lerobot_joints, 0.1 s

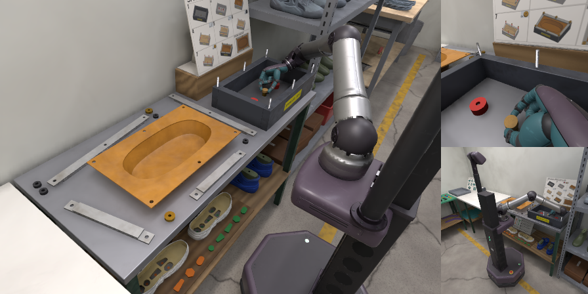R joints 58 64 9 55 42 85 -66, 501 -327 864, -16 65 -74, 97 26 2, 10, tips 15 30 124, 15 65 125, 6 45 62, -10 43 56, -22 42 51. Torso joints 601. Base. Camera 0 777 1509, 42 -65 -64, -81 -59 7
{"j1.pos": 58.0, "j2.pos": 63.7, "j3.pos": 9.1, "j4.pos": 55.0, "j5.pos": 42.5, "j6.pos": 85.4, "j7.pos": -66.1, "grip.pos": 10, "thumb_x.pos": 14.8, "thumb_y.pos": 30.3, "thumb_z.pos": 123.9, "index_x.pos": 15.3, "index_y.pos": 65.1, "index_z.pos": 124.8, "middle_x.pos": 6.2, "middle_y.pos": 45.3, "middle_z.pos": 62.2, "ring_x.pos": -9.9, "ring_y.pos": 43.2, "ring_z.pos": 55.9, "little_x.pos": -21.9, "little_y.pos": 42.2, "little_z.pos": 50.7, "t1.pos": 600.6, "forward.pos": 0.0, "left.pos": 0.0, "turn_left.pos": 0.0}

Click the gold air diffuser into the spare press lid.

{"j1.pos": 57.9, "j2.pos": 64.1, "j3.pos": 9.1, "j4.pos": 54.8, "j5.pos": 42.5, "j6.pos": 85.3, "j7.pos": -66.3, "grip.pos": 0, "thumb_x.pos": 16.1, "thumb_y.pos": 46.1, "thumb_z.pos": 119.0, "index_x.pos": 18.1, "index_y.pos": 49.9, "index_z.pos": 119.7, "middle_x.pos": 6.2, "middle_y.pos": 44.5, "middle_z.pos": 62.8, "ring_x.pos": -10.0, "ring_y.pos": 43.4, "ring_z.pos": 55.9, "little_x.pos": -21.6, "little_y.pos": 42.2, "little_z.pos": 50.6, "t1.pos": 600.7, "forward.pos": 0.0, "left.pos": 0.2, "turn_left.pos": 0.0}
